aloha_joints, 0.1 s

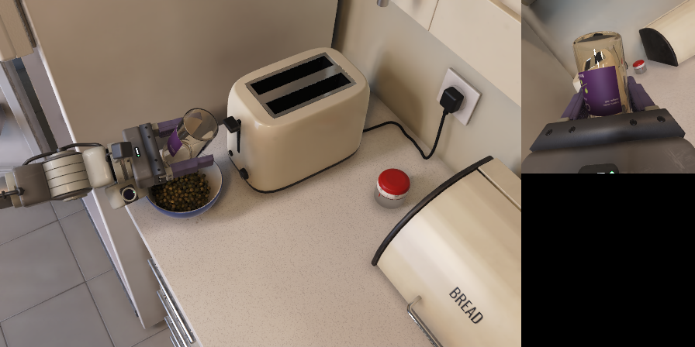R joints -82 118 -86 86 -27 6 -17, 669 267 1086, 98 -18 0, -17 -93 -32, 65. Torso joints 319. Camera 425 -318 1808, 33 52 -79, 86 -51 2
[-1.423, 2.055, -1.508, 1.504, -0.468, 0.104, -0.296, 0.69, 0.319]

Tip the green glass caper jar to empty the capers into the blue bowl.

[-1.418, 2.054, -1.509, 1.504, -0.456, 0.094, -0.284, 0.58, 0.319]
